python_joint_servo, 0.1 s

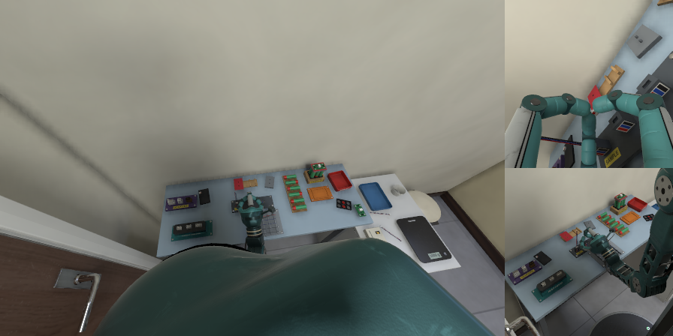R joints 50 -9 63 159 -67 20, 407 -244 75, 87 -45 -20, -18 9 -98, 7, tips 0 -7 135, 12 7 136, -12 7 137. Torso joints 720. Base. Head -35 55. Camera 89 -41 824, 47 -33 -82, -57 -82 0
arm.servo_j([0.869, -0.154, 1.106, 2.768, -1.176, 0.341])
arm.gripper.move(0.007)
arm.move_thumb(0.000, -0.007, 0.135)
arm.move_index(0.012, 0.007, 0.136)
arm.move_middle(-0.012, 0.007, 0.137)
torso.move(0.720)
base.move(0.000, 0.000, 0.000)
head.move(-0.610, 0.960)

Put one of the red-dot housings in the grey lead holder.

arm.servo_j([0.872, -0.145, 1.082, 2.768, -1.192, 0.337])
arm.gripper.move(0.000)
arm.move_index(0.009, 0.005, 0.134)
arm.move_middle(-0.009, 0.005, 0.135)
